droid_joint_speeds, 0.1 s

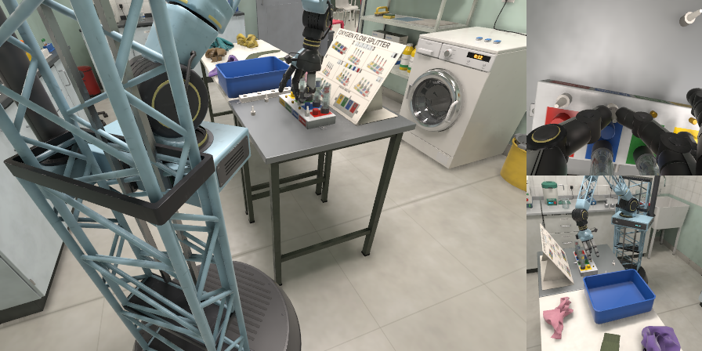R joints 28 38 22 104 -6 47 -57, 678 -85 888, -9 17 -98, 63 77 7, 3, tips 0 -15 175, 30 95 177, 0 11 178, -30 94 176. Torso joints 466. Base. Camera -334 -398 1290, 72 35 -60, 40 -91 -5

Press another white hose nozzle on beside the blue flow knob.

[-0.01, 0.02, -0.01, 0.00, 0.00, -0.02, 0.00, 1.00, 0.000, 0.000, 0.000, 0.000, 0.000, 0.000, 0.000, 0.000, 0.000, 0.000, 0.000, 0.000, 0.000, 0.000, 0.000, 0.00]
